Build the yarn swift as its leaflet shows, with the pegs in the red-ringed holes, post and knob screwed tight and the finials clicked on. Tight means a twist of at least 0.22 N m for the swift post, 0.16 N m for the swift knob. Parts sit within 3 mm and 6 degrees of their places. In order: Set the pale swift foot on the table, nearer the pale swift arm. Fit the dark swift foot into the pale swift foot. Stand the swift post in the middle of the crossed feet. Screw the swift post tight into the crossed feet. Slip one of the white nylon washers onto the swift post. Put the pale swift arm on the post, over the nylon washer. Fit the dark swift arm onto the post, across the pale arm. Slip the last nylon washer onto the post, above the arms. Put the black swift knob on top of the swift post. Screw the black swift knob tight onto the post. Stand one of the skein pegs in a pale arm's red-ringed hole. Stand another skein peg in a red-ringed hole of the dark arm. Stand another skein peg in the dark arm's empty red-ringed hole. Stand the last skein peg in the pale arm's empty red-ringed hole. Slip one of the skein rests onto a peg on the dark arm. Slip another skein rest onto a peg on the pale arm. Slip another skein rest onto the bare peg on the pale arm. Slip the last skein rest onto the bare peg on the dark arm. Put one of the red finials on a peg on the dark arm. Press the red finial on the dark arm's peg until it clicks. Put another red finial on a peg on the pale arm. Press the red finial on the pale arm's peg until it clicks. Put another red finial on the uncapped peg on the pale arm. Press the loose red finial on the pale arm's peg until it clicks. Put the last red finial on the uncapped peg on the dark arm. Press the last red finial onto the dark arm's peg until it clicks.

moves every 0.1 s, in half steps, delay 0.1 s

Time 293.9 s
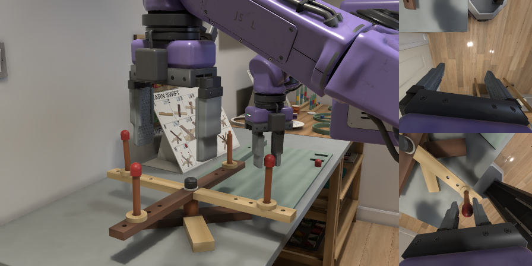C514 R538573478500600499595500532034e560530558 L492535376500600500578500437094e558518340

hold
hold
R500498500
R500488500
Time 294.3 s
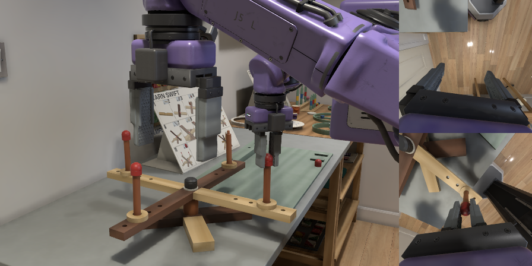C514 R539573478500600499595500531023e560530558 L492535376500600500578500437094e558518340

R500478500
R500476500
hold
hold
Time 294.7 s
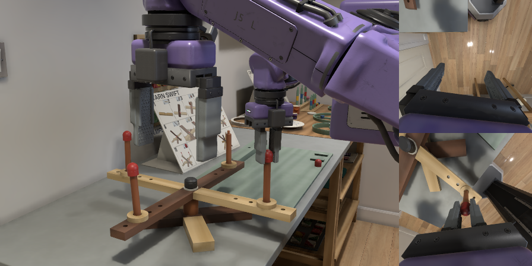C514 R538570478500600499595500532023e559528558 L492535376500600500578500437094e558518340

hold
hold
hold
hold
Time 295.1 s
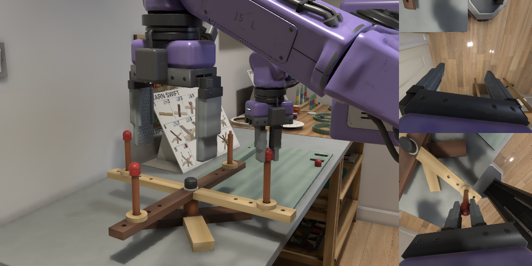C514 R538570478500600499595500532023e559527558 L492535376500600500578500437094e558518340

R502514501
R502524501
R502526501
Re505516496
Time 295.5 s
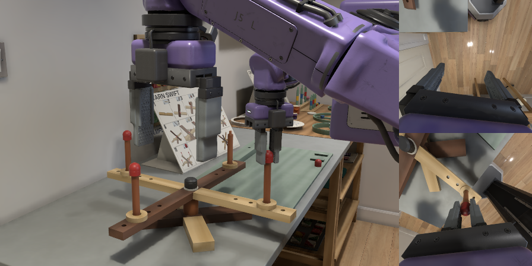C514 R539572478500600499595500531023e560528558 L492535376500600500578500437094e558518340

hold
R500502500
hold
hold
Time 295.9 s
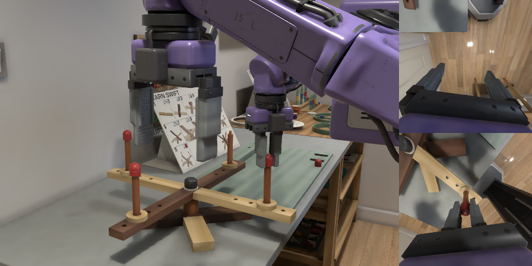C514 R539573478500600499595500531023e560530558 L492535376500600500578500437094e558518340

R500500500500500500516
hold
hold
hold
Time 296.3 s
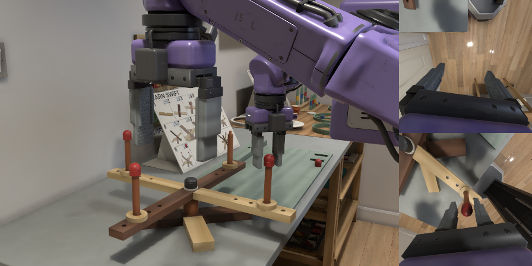C514 R539573478500600499595500531039e560530558 L492535376500600500578500437094e558518340

hold
hold
R500482500
R502462506500502500500
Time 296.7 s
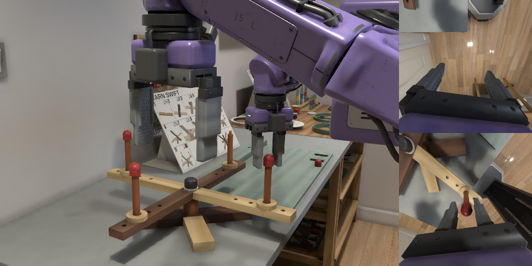C514 R539573478500600499595500531039e560530558 L492535376500600500578500437094e558518340

R504438528501510502500e500452527
R513430559500522500500e518442553
R519446594500534500500e547452584
R526474624500544500500e578470604
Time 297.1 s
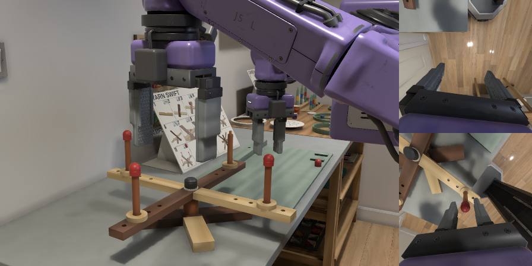C514 R540564484499600499597501524039e562523564 L492535376500600500578500437094e558518340

R531502641502550499500e604488613
R533520649501552498500e627500613
R533528649501554498500e640504603
R533532649501554498500e652504591
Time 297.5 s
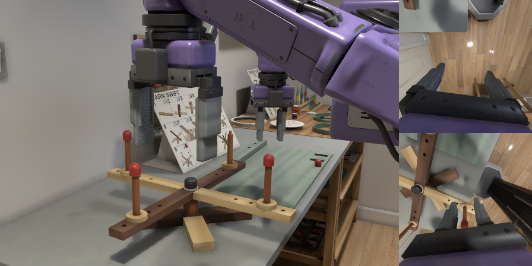C514 R544564502499600499600501502039e573522577 L492535376500600500578500437094e558518340

R535534650502554499500e662500578
R536534652502554499500e667492564
R540536651502554499500e671484550
R543534648502554499500e666472535
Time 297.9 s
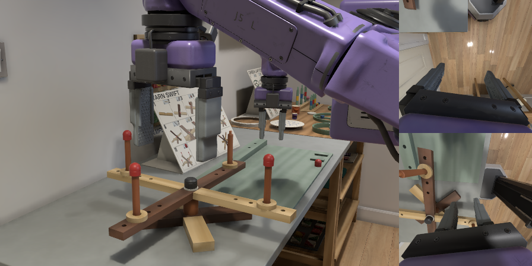C514 R549569523499600499597500475039e597522589 L492535376500600500578500437094e558518340

R550536642502554499500e667464522
R557536638502554499500e663454509
R564536635502554499500
R570538632500554500500
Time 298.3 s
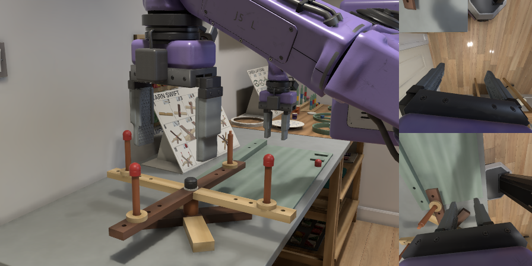C514 R556574544500600500586500449039e622518594 L492535376500600500578500437094e558518340

R577540630500554500500
R584542625500554500500
R590542622502554499500
R593546619502554499500
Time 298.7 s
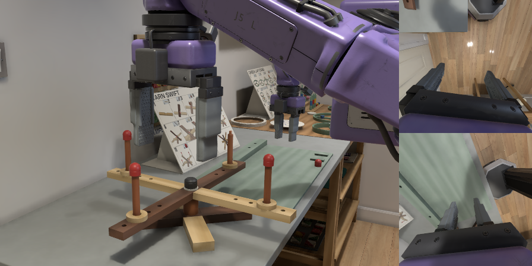C514 R567580563500600499569500427039e643508590 L492535376500600500578500437094e558518340

R595548618502554499500e582438453
R595550618500552500500
R595550618500552500500
R595552618500552500500
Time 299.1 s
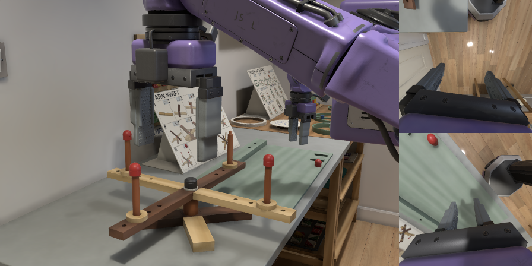C514 R581588581500600500546500411039e657499583 L492535376500600500578500437094e558518340

R594554616502552499500
R594558616502552499500
R592560615502552499500
R588562608502550499500
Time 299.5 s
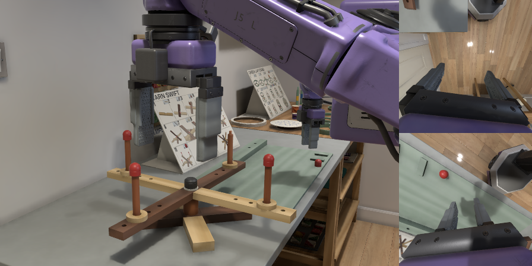C514 R597597600500600500518500402039e663495578 L492535376500600500578500437094e558518340

R572556589502542499500
R555548567502530499500
R533532540502518499500
hold
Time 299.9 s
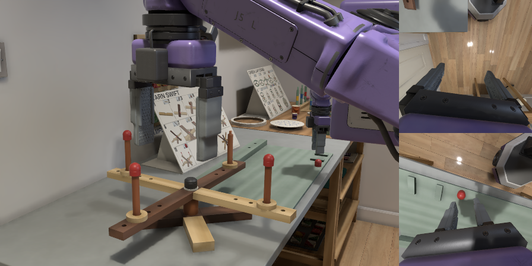C514 R607605612500600500499500400039e662496579 L492535376500600500578500437094e558518340

R507508508500504500500
R503502503
hold
hold
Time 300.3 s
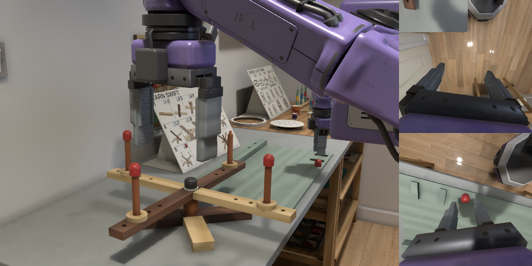C514 R608606613500600500497500400039e662496579 L492535376500600500578500437094e558518340

R500512500
R498526501
R498546501
R498556501
R501556502
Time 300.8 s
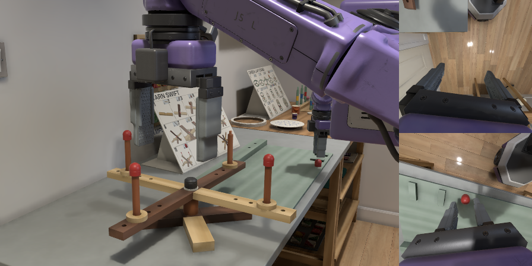C514 R607610613500600500497500400039e660499581 L492535376500600500578500437094e558518340

R500546500
R500530500
R500516500
hold
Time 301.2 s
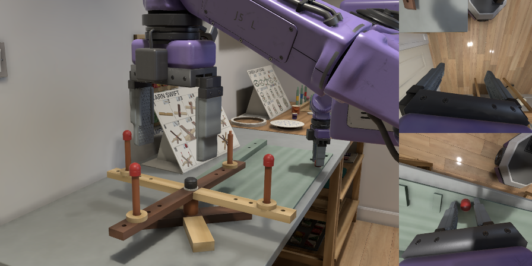C514 R607616613500600500497500400039e658501583 L492535376500600500578500437094e558518340

R500502500500500500461
hold
hold
hold
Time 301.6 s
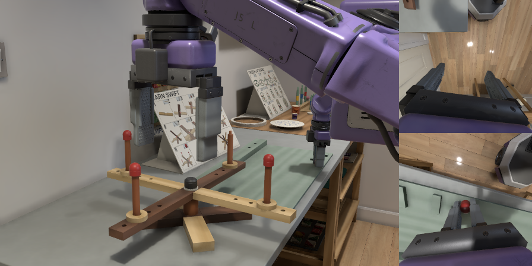C514 R607617613500600500497500400023e657501583 L492535376500600500578500437094e558518340

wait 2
R498482499
R491464492500496500500
R468442476500488500500
R443428454500480500500e512478490
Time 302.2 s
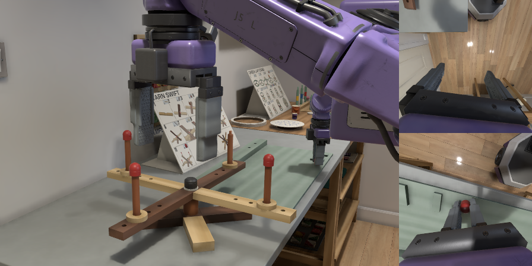C514 R606613612500600500499500400023e659500582 L492535376500600500578500437094e558518340

R421420436500472500500
R408416427500468500500
R402418422500464500500
R398418421500464500500
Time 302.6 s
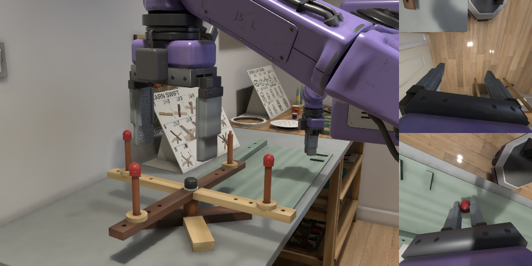C514 R594601602499600500514500401023e659498582 L492535376500600500578500437094e558518340

R397422418499462498500
R395424418499462498500
R394428416499462498500
R392430417500462500500
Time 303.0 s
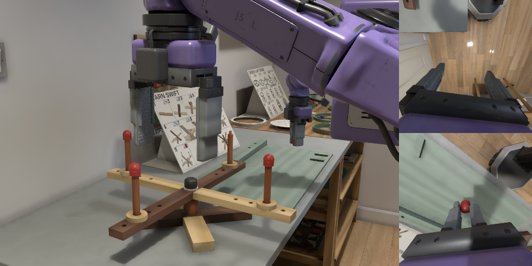C514 R578590590500600500533500405023e655501585 L492535376500600500578500437094e558518340

R392432415500462500500
R389434414500460500500
R389438414500460500500
R389442412500460500500
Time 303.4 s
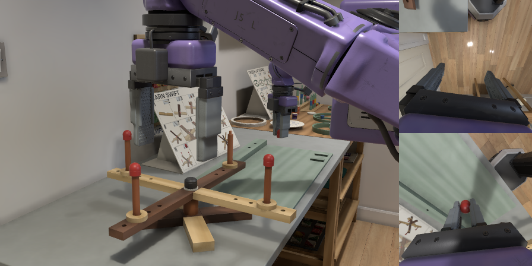C514 R562580578500600500551500414023e643508590 L492535376500600500578500437094e558518340

R387446412500460500500e374550524
R386448410500460500500e365548516
R384450409499458502500e358544506
R384452409499458502500e355534496
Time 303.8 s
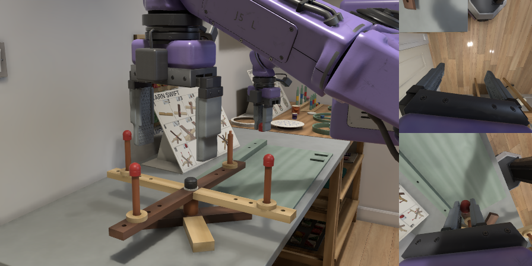C514 R545572565501600500567500426023e623515594 L492535376500600500578500437094e558518340

R384454409499458502500e352526485
R389458412501460502500
R405470424500466500500
R426484440501474502500
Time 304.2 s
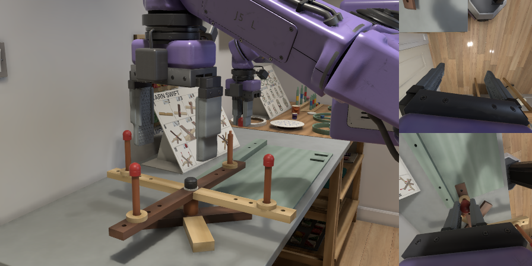C514 R530566554500600500580500440023e607518593 L492535376500600500578500437094e558518340

R453494462
R477498480501492502500
hold
hold
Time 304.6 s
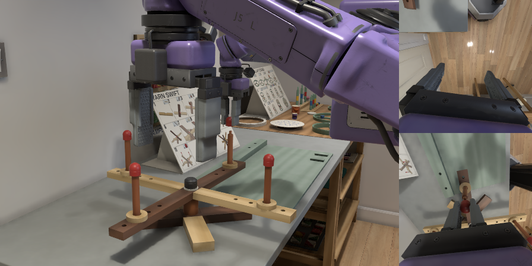C514 R522565548500600500585500447023e595518590 L492535376500600500578500437094e558518340

R500500500
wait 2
R504506505
R505512511
R506522513
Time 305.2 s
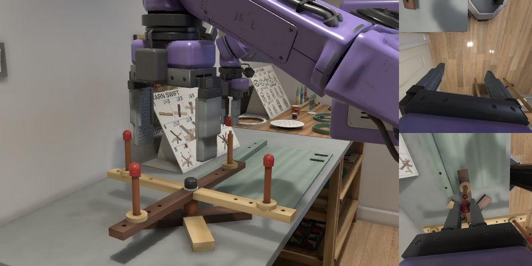C514 R522565548500600500585500447023e595518590 L492535376500600500578500437094e558518340

R505528509
R502532506e506518498
R501532502e505524496
R500524500e503518497
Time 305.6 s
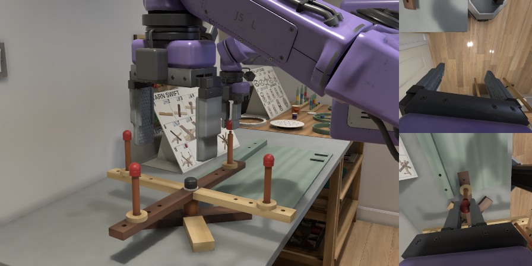C514 R523569549500600500585500447023e596521590 L492535376500600500578500437094e558518340

hold
hold
hold
hold
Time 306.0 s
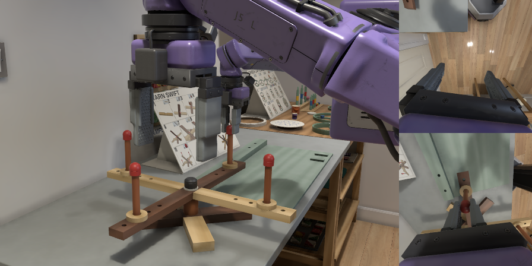C514 R523572549500600500585500447023e597522589 L492535376500600500578500437094e558518340

R500500500499500498511
hold
hold
hold
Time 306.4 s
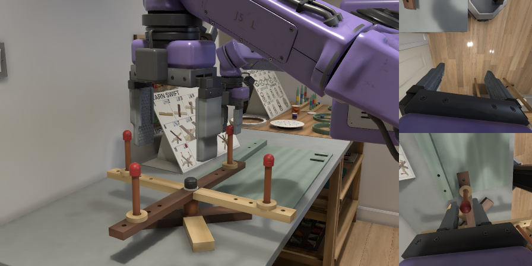C514 R523572549500600500585500447034e596522589 L492535376500600500578500437094e558518340

R502498499
R502484499
R502468499
R501462502
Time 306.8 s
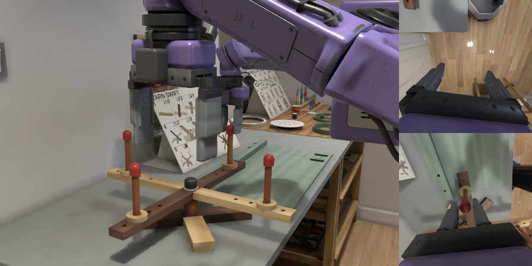C514 R523571549500600500585500447034e596521589 L492535376500600500578500437094e558518340

R500464500
R500476500
hold
hold
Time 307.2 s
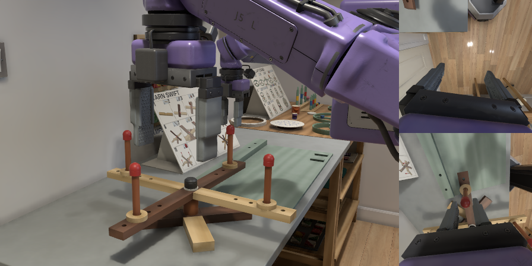C514 R523566549500600500585500447034e596518590 L492535376500600500578500437094e558518340

R500498500500500500480
hold
hold
R500500500
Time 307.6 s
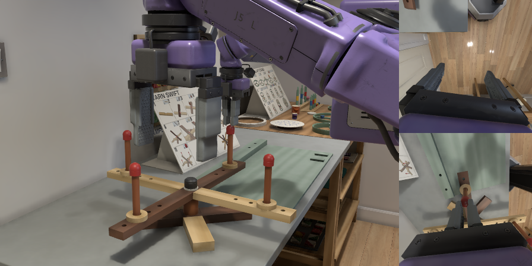C514 R523565549500600500585500447014e596518590 L492535376500600500578500437094e558518340

R500502500
R500510500
R500518500
R500528500
R501532502e503520497
R501534502e505524496
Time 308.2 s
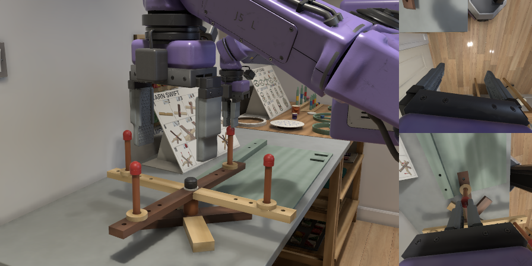C514 R523568549500600500585500447014e596519590 L492535376500600500578500437094e558518340

R500532500
R502528499
R502524499
R500510500
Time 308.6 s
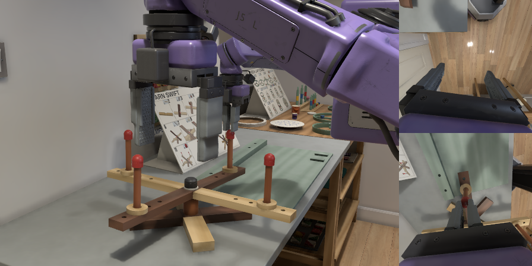C514 R523570549500600500585500447015e596521589 L493535376500600500578500437094e558518340

R501498502
R501496502
R501498502500500500519
hold
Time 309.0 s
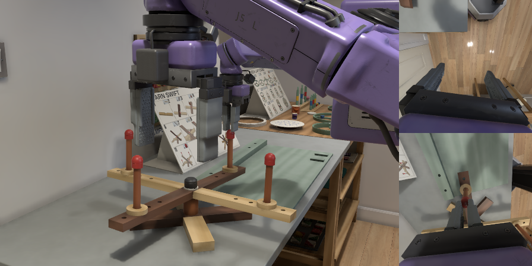C514 R523570549500600500585500447015e596521590 L492535376500600500578500437094e558518340

hold
hold
hold
R502508501
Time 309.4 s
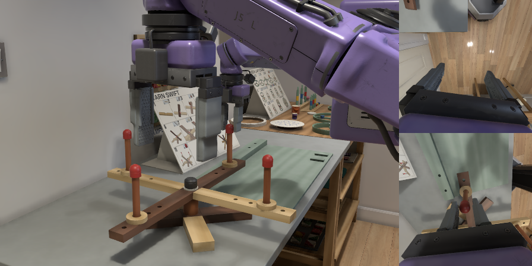C514 R523570549500600500585500447034e596521590 L492535376500600500578500437094e558518340

R504516505
R504520507
R504518507
hold
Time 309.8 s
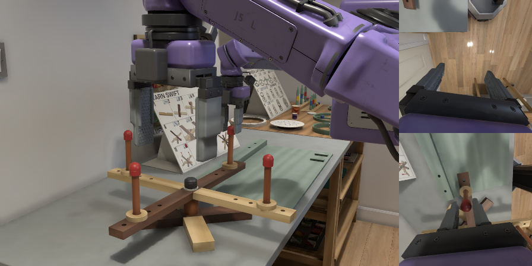C514 R523571550500600500585500448034e597521590 L492535376500600500578500437094e558518340

hold
hold
R500500500500500500466
hold
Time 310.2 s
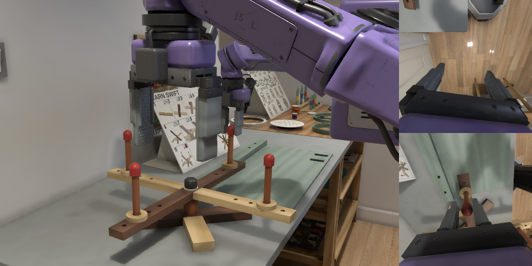C514 R524573550500600500585500447034e598522590 L492535376500600500578500437094e558518340

R500500500
hold
R500498500
R500488500
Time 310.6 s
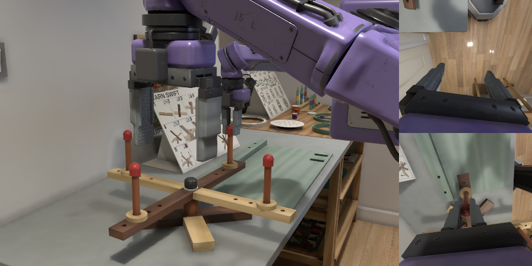C514 R524573550500600500585500447023e598522590 L492535376500600500578500437094e558518340

R500478500
R500476500
hold
hold
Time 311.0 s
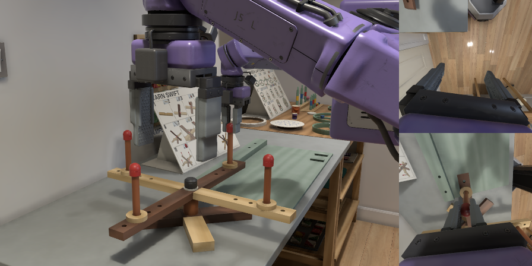C514 R524571550500600500585500447023e597520590 L492535376500600500578500437094e558518340

hold
hold
R500512500e501514498
R500524500
R500526500
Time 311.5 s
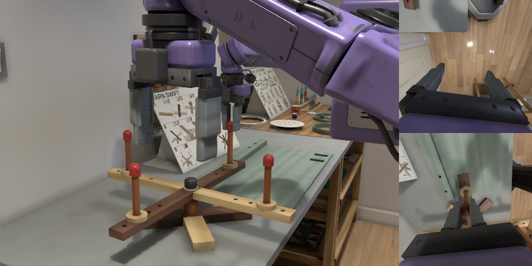C514 R524570550500600500585500447023e597520590 L492535376500600500578500437094e558518340

hold
hold
hold
hold
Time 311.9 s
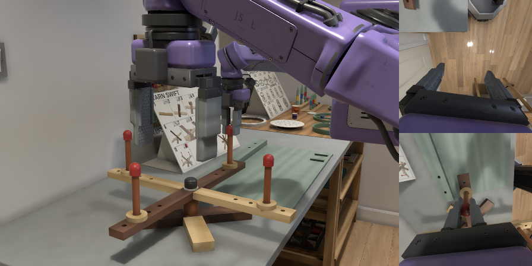C514 R523573550500600500585500447023e598522590 L492535376500600500578500437094e558518340

R502500499500500500516
hold
hold
hold
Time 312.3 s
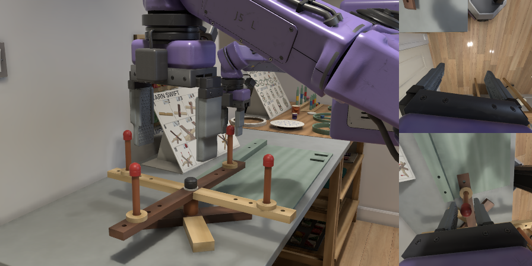C514 R524573550500600500585500447039e598522590 L492535376500600500578500437094e558518340

R500500500
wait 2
R500486500
R502468499
R514442498
R532422497e518462513
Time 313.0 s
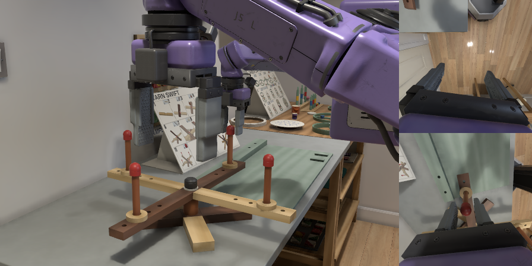C514 R524571550500600500585500447039e598520590 L492535376500600500578500437094e558518340

R561418495
R585426492
R605442490
R612456490
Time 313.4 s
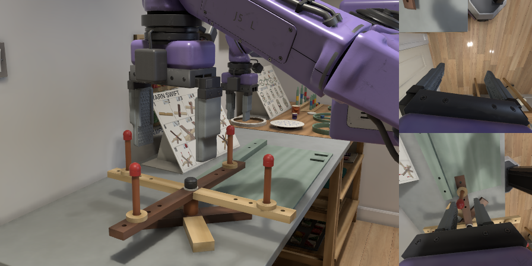C514 R530560549499600500585501447039e602516592 L492535376500600500578500437094e558518340

R599474490e579478512
R579490492
R550500494
hold
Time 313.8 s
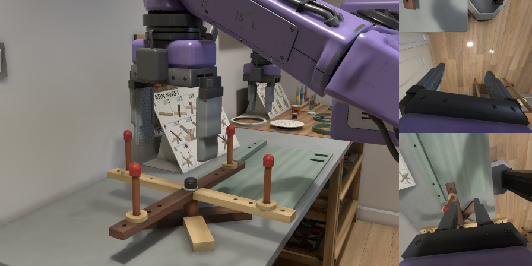C514 R545555548499600500585501447039e614511594 L492535376500600500578500437094e558518340

R512502499
hold
hold
hold
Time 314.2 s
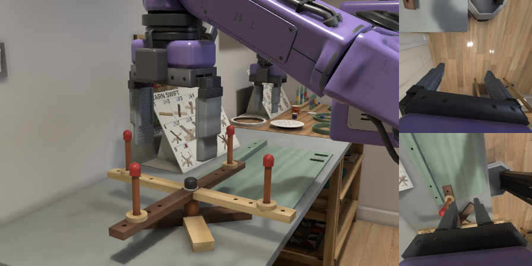C514 R548555547500600500585500447039e617511595 L492535376500600500578500437094e558518340

hold
hold
hold
hold
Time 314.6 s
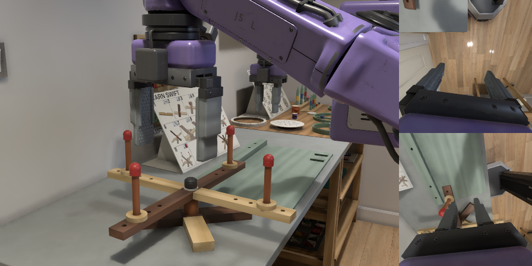C514 R549556547500600500585500447039e617511595 L492535376500600500578500437094e558518340

hold
hold
hold
hold
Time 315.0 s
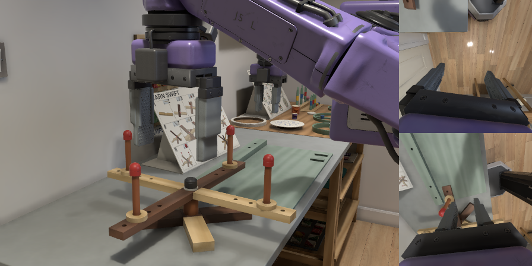C514 R548556547500600500585500447039e617511595 L492535376500600500578500437094e558518340

done
